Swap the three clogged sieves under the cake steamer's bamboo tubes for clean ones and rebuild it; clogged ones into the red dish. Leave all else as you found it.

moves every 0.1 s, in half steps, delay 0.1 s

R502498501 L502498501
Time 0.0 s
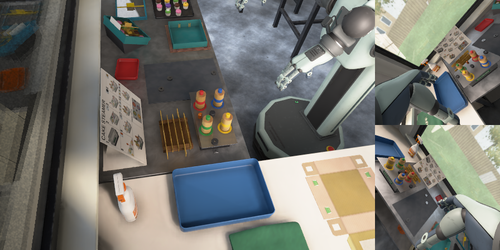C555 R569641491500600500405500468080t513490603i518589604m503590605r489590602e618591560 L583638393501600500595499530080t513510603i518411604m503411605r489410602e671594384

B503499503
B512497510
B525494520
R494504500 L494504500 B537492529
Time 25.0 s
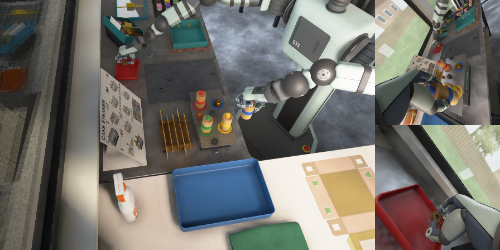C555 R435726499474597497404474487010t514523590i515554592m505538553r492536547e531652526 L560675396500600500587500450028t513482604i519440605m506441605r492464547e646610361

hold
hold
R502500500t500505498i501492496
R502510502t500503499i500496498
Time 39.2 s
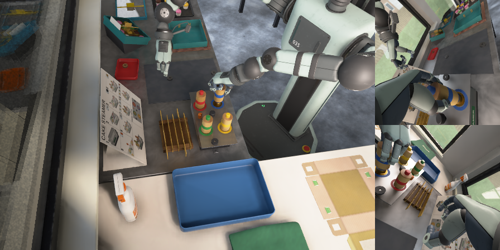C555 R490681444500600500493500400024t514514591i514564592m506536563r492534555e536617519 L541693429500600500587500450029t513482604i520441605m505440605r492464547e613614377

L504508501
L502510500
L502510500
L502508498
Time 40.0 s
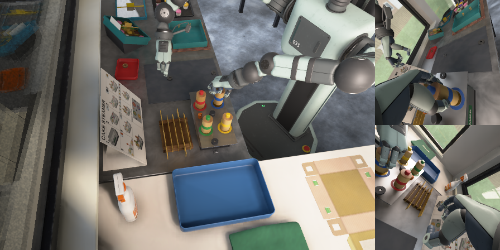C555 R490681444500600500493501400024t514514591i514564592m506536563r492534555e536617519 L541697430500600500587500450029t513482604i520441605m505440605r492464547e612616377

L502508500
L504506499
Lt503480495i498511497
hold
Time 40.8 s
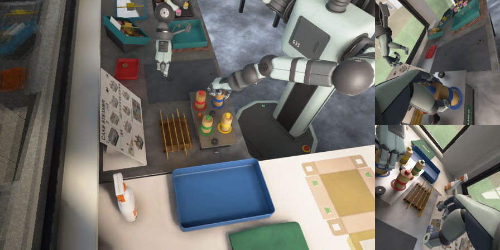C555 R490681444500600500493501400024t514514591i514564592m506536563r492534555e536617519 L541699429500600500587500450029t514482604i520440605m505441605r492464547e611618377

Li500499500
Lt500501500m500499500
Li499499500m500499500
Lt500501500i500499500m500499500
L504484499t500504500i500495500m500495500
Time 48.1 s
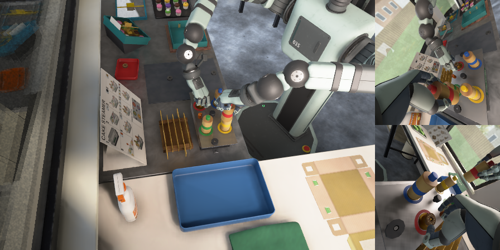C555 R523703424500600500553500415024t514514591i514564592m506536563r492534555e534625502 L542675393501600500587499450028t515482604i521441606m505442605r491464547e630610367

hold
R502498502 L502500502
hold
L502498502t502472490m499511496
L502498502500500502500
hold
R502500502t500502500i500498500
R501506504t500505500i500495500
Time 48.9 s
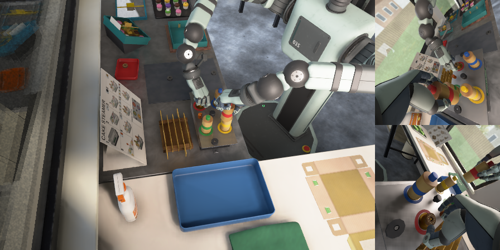C555 R523703424500600500553500415024t514514591i514564592m506536563r492534555e534624502 L542675393500600500587500450028t514482604i521441606m504442605r491464547e630610367

R501512504498500500500
R502518502i501495500
R502518502t500502499i501495500
R502516502t500502499i501495500
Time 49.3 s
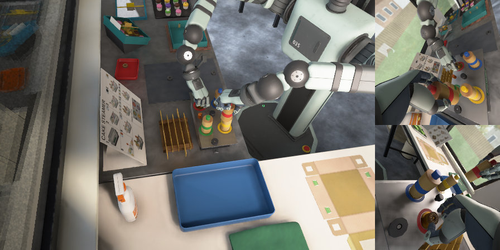C555 R522706425500600500553500415016t514518591i514558592m506536563r492534555e533627502 L542675393500600500587500450028t514482604i521441606m504442605r491464547e630610367

R502510502t500503500i500495500
R502504500t500503500i500495500
Ri499500500
Rt501504498i501495497m500500499
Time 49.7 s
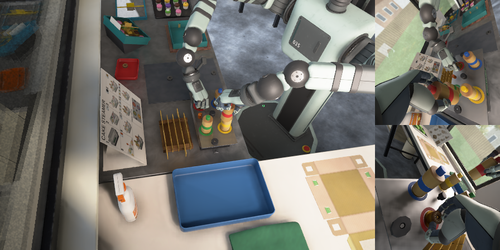C555 R523708424500600499553500415012t514520591i514554592m506536563r492534555e533627502 L542675393500600500587500450028t514482604i521441606m504442605r491464547e630610367

Rt501510496i502490495m500500497r500500498
Rt502513495i503486493
Rt501513495m500500497r500500497 Lt501472490i496518494
Rm500500497
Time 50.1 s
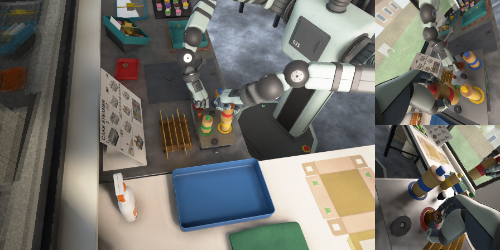C555 R522708425500600499553500415012t515521591i516555592m506536559r492534553e533627502 L542675393500600500587500450028t513482604i521441606m504442605r491464547e630610367

Rr500500498
Rm500500497r500500498
R504498503
R504494503m500500497r500500498
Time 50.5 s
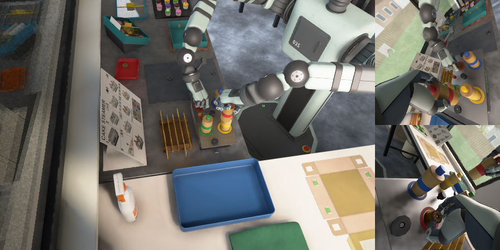C555 R522708425500600500553500415012t515521591i516555592m506536556r492534551e533627502 L542675393500600500587500450028t512482604i519441605m504442605r491464547e630610367

R504490503
R504486501r500501498
R504484501500500500500t500513494m500501499r500501498
R504480501
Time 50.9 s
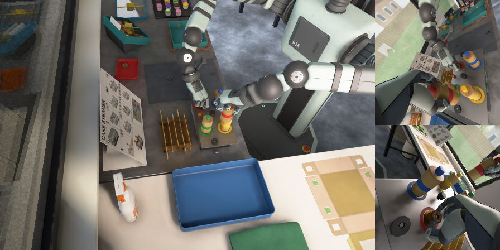C555 R522707425500600500553500415011t515521592i516555593m506537554r492535549e533627502 L542675393500600500587500450028t512482604i519441605m504442605r491464547e630610367

R504478501t501515493i502483491m500501499r500501499
R504480503
R502488500
hold
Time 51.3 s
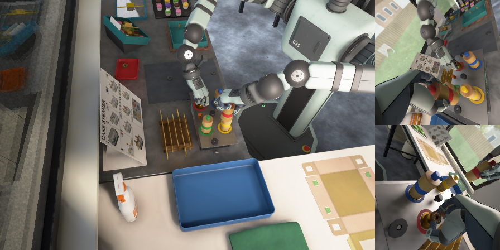C555 R523704425500600500553500415010t514522591i515552592m506538553r492536547e534625503 L542674393500600500587500450028t512482604i519441605m504442605r491464547e630610367

hold
hold
R495474507498512502500i503487494
R485450518496524501500t502512494i502488494
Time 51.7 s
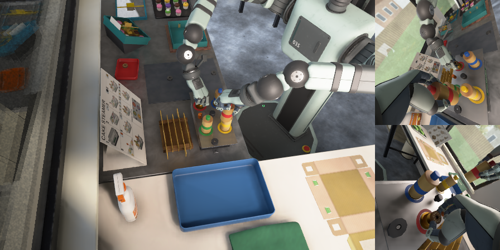C555 R522702425500600499550500414010t514523591i516553592m506538553r492536547e534624504 L542675393500600500587500450028t512482604i519441605m504442605r491464547e630610367

R461442536495536503500t502511495i501489494
R437450554493546503500t502510496
R421468567493550503500t501509496i501489495
R416484572493552503500e501514573
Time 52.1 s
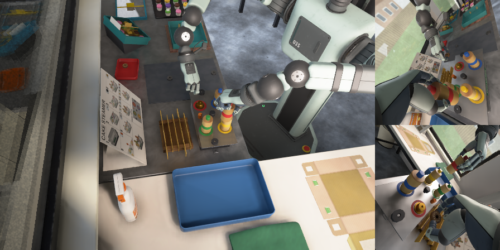C555 R512693433498600496526496403010t514523591i516553592m506538553r492536547e535620515 L542675393500600500587500450028t512482604i519441605m504442605r491464547e630610367

R416496572493552505500i501490495
R416502570493550505500
R416506570493550505500t501508496
R416510570493550505500
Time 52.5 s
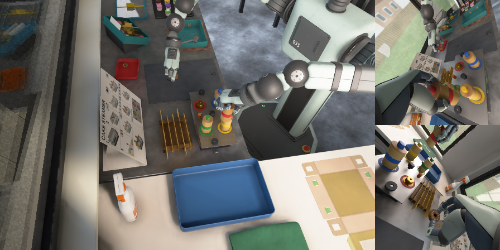C555 R491693450492599492484491402010t515523591i515554592m506538553r492536547e536624532 L542675393500600500587500450028t512482604i519441605m504442605r491464547e630610367

R418512570493550505500
R418516570493550503500t500508497
R418520568493550503500
R418522568495550505500e496528509
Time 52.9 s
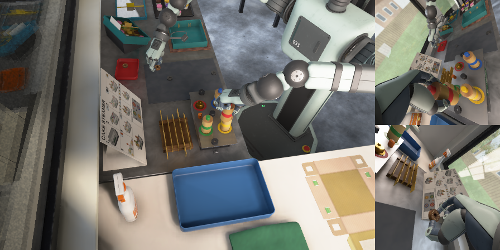C555 R472696465487599490449485415010t515523591i515553592m506538553r492536547e536629538 L542675393500600500587500450028t512482604i519441605m504442605r491464547e630610367

R421524567495550505500e493532503
R421528567493552505500
R421534565493552505500
R424538561493550505500
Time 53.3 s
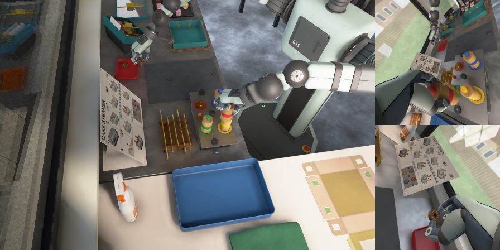C555 R454703479481598492422480441010t515523591i515553592m506538553r492536547e535635538 L542675393500600500587500450028t512482604i519441605m504442605r491464547e630610367

R426546558493550505500
R429556554495550505500
R443566542495548505500
R458572527495542505500
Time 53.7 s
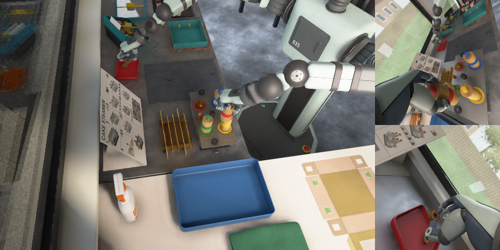C555 R439715491476597495407476474010t515523591i515553592m506538553r492536547e531645529 L542675393500600499587500450028t512482604i519441605m504442605r491464547e630610367

R479560514495528503500
R493540503498516502500 Lt502472491m501511497
R502518500
hold
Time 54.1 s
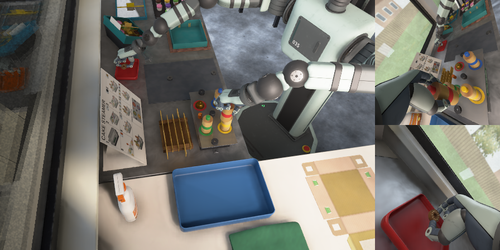C555 R435725493475597496404475488010t515523591i515553592m506538553r492536547e530653522 L542675393500600500587500450028t512482604i519441605m505442605r491464547e630610367

hold
hold
hold
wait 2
Rt499508497
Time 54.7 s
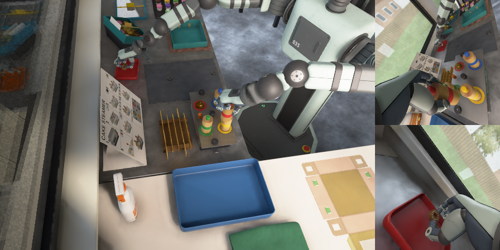C555 R435725493475597496404474488010t515523591i515553592m506538553r492536547e530653522 L542675393500600500587500450028t511482604i519441605m505442605r491464547e630610367

hold
R504496499
hold
Lt504472490i498517495
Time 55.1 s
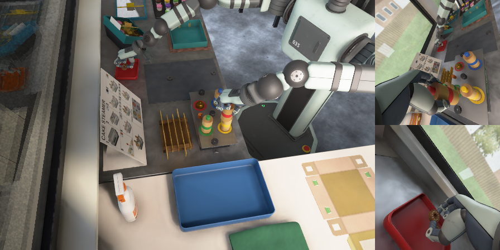C555 R436725492475597496404474488010t514523591i515553592m506538553r492536547e530653522 L542675393500600500587500450028t511482604i519441605m505442605r491464547e630610367

hold
hold
R504508499t500504498i501495498
R504518499t501500500i500499500
R504514499t500499500i500501500
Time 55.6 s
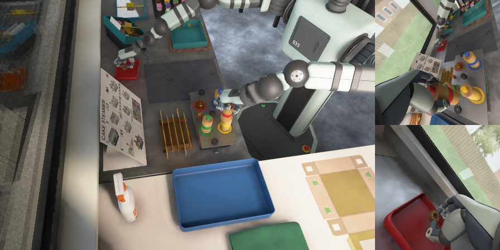C555 R436727492475597496404475488010t514523591i515554593m506538553r492536547e530654521 L542675393500600500587500450028t511482604i520441605m505441605r491464547e630610367

hold
Rt499499499i500500499
R504492501t499498500i500500499 Lt505472491m500512496
R508472499t499494500i499505499
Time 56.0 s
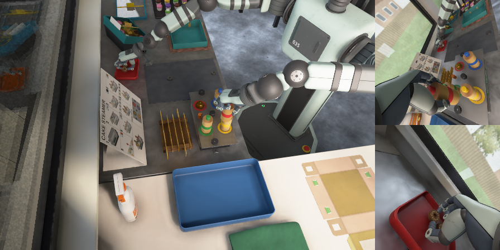C555 R436728492475597496404474488012t514521591i514556593m506538553r492536547e530655521 L542675393500600500587500450028t511482604i520441605m505441605r491464547e630610367

R516450499502496500500t499491500i499510499m500499504r500499504
R540436493503480496500t500492499i499510499m500500505e510448557
R567432488506462491500t500497500i499506500m500500505r500499505
R587442481508454489500i500502500m500500505r500499504
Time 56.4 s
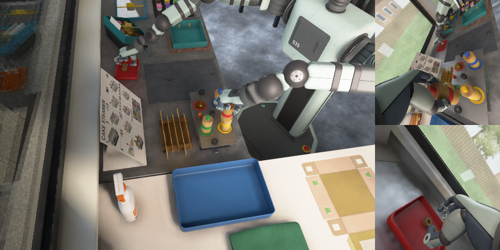C555 R440720492476597496405475482025t513513591i513564591m506537556r492535550e531647528 L542675393500600500587500450028t513482604i520441605m505442605r491464547e630610367

R598458477508452487500t500501500m500499504r500499504
R602474474508452487500m500499503
R604486474506452487500
R606500475506452487500
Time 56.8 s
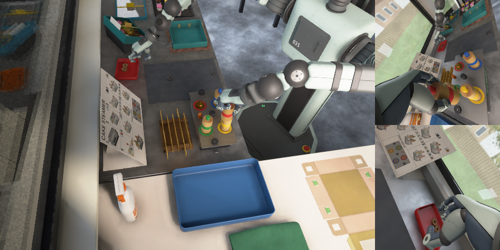C555 R462710487486599495417486446025t513513591i513566591m506536562r492534555e538636546 L542675393500600500587500450028t513482604i520441605m505442605r491464547e630610367

R604512476508452487500
R600530478508452487500e507508516
R589542478506454489500
R564552485506462491500
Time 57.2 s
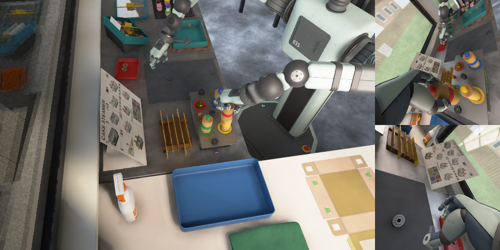C555 R481713482495600497437494423025t513513591i513566591m506536562r492534555e540636550 L542675393500600500587500450028t513482604i520441605m505442605r491464547e630610367

R536552492503474492500
R515544497503488496500
R506530499
R502514500
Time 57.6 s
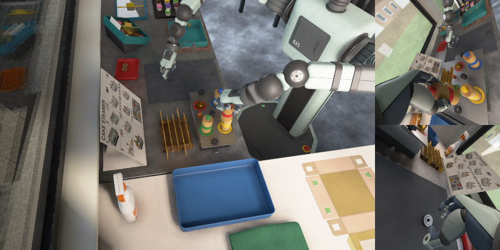C555 R490724480500600500454500411025t513513591i513566591m506536562r492534555e539639548 L542675393500600500587500450028t513482604i520441605m505442605r491464547e630610367

Lt502472491
hold
R502498498
hold
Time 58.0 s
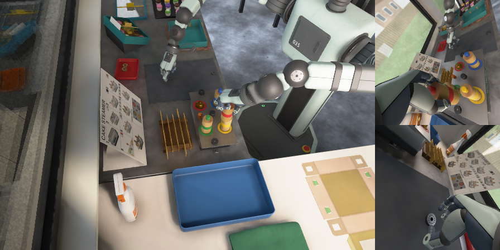C555 R490726480500600500454500411025t513513591i513566591m506536562r492534555e538639548 L542675393500600499587500450028t513482604i520441605m505442605r491464547e630610367

hold
hold
R500508500t500503500i500496500
R500520500500498500500t501504500i501495500
R500522500t501504500i501495500
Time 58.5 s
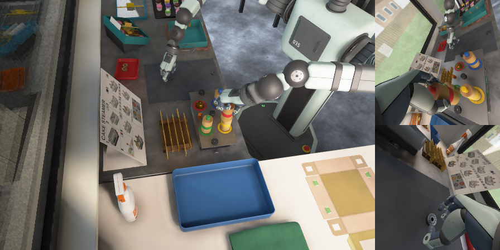C555 R490728480500600500454500411023t513514591i513564592m506536562r492534555e538640547 L542675393500600500587500450028t513482604i520441605m505442605r491464547e630610367

R500516500i501495500
R502508500i500495500
Rt500502500i500495500
Rt500503500i500495500
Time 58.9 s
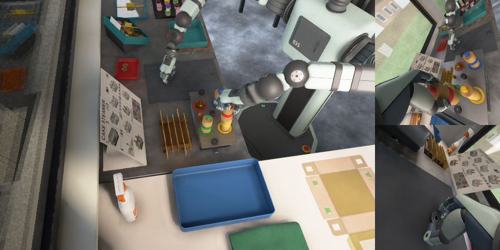C555 R489731480500600500454500411017t514518591i514558591m506536562r492534555e537641546 L542675393500600500587500450028t513482604i520441605m505442605r491464547e630610367

Rt500504500i500495501
Rt500504500i500496501
Rt500499500i500499500
Rt500502499i500497499r500500499
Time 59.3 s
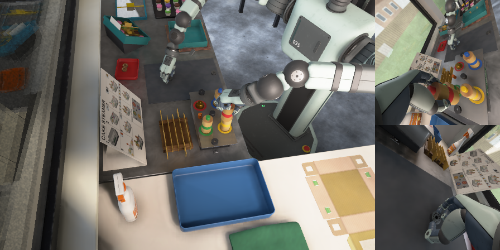C555 R489731480500600500454500411012t514521591i514555592m506536562r492534555e537641546 L542675393500600500587500450028t513482604i520441605m505442605r491464547e630610367

Rt501505498i501495497m500500498r500500498
Rt501507497i501493497m500500497r500500497
R504498501
R504484501t501507498i501492498m500500497r500500498
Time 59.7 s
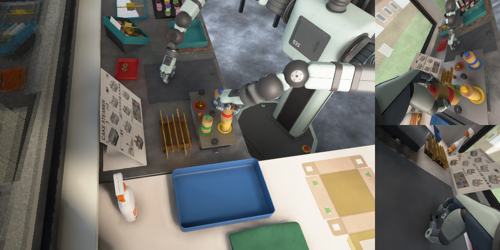C555 R490731480500600500454500411011t514522590i515554591m506536560r492534553e537641546 L542675393500600500587500450028t513482604i520441605m505442605r491464547e630610367

R502466498r500500498
R508442487500494500500m500500497r500500498
R517426473500484500500r500500498
R527418454500472500500
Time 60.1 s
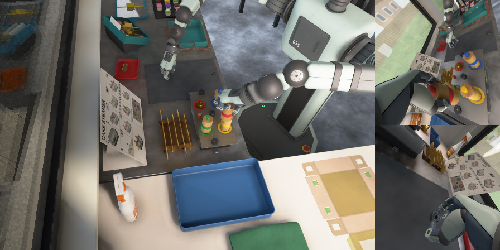C555 R491723479500600500457500410010t514522591i515554592m506536556r492534551e538638547 L542675393500600499587500450028t513482604i520441605m505442605r491464547e630610367

R536420439500462500500m500500498r500500498e495466475
R541426430500458500500 Li499516495m499512495
R544430427500456500500
R547436423500456500500m500501499r500501499
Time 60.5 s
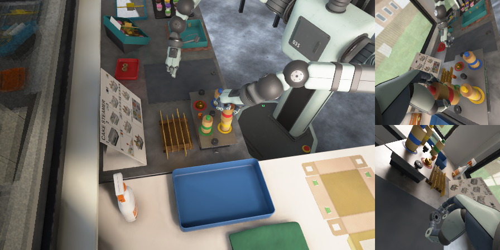C555 R499705464500600500488500401010t514522591i515554592m506536554r492534548e538628541 L542675393500600500587500450028t513482604i521441605m504442605r491464547e630610367

R547440419500458500500
R550446418500458500500
R552454416500458498500
R555468412498456498500m500501499r500501499
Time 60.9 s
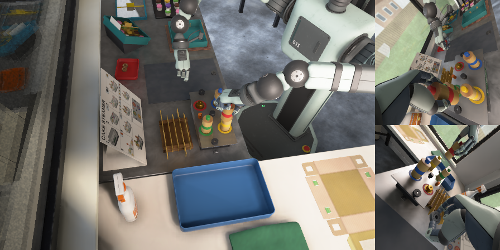C555 R508695449500600500515500401011t514522591i515554592m506537554r492535548e536622531 L542675393500600500587500450028t512482604i521441605m504442605r491464547e630610367

R555484410498458500500e492494413
R555508412500458500500e491510407
R549526422500462500500
R534540447498474500500
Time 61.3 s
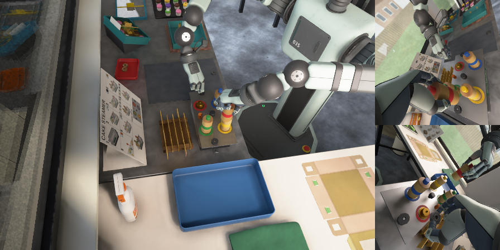C555 R520694430500600501545500411011t514522591i515554592m506538553r492536547e535620513 L542675393500600500587500450028t512482604i521441605m504442605r491464547e630610367

R517544475498488500500
R507538495
R502530502
R502516502500500502500
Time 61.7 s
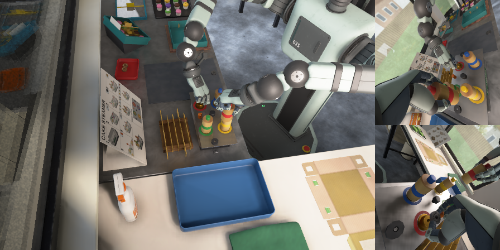C555 R523703425500600500553500415011t514522591i515554592m506538553r492536547e533626503 L542675393500600500587500450028t512482604i521441605m504442605r491464547e630610367

hold
hold
hold
hold
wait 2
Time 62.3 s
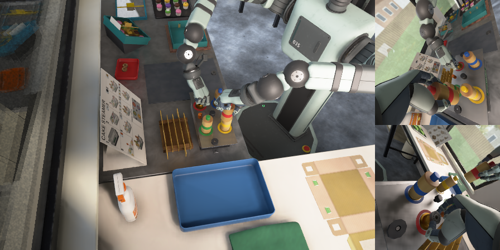C555 R523704424500600500553500415011t514522591i515554592m506538553r492536547e533626503 L542675393500600500587500450028t512482604i521441605m504442605r491464547e630610367

hold
hold
R500500502
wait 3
R502500502t500507497i502491496r500501500
R501502504
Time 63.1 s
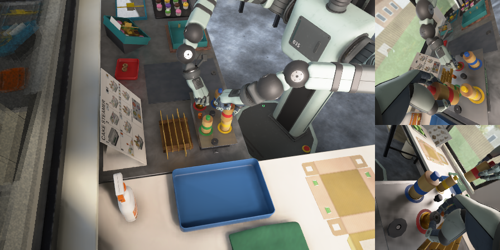C555 R522704425500600500553500415011t514522591i515554592m506538553r492536547e533626503 L542675393500600500587500450028t512482604i521441605m504442605r491464547e630610367

R501504506t500508496
R501504504
R502504502
R502506500
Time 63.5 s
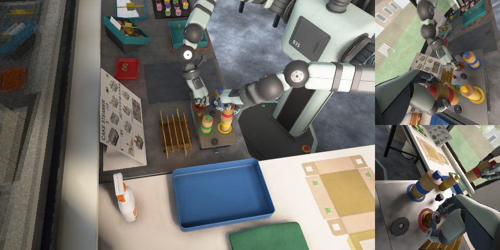C555 R522705425500600500553500415011t513522591i515554592m506538553r492536547e533626504 L542675393500600500587500450028t512482604i521441605m504442605r491464547e630610367

R502506500
R502508500
R502496502
R502492502
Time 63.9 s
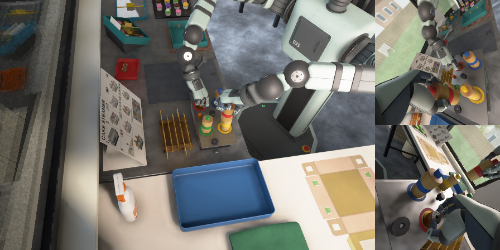C555 R522706425500600500553500415011t513523591i515554592m506538553r492536547e533627503 L542675393500600500587500450028t512482604i521441605m504442605r491464547e630610367

hold
hold
hold
Rt502507497
Rt501504499i500495498
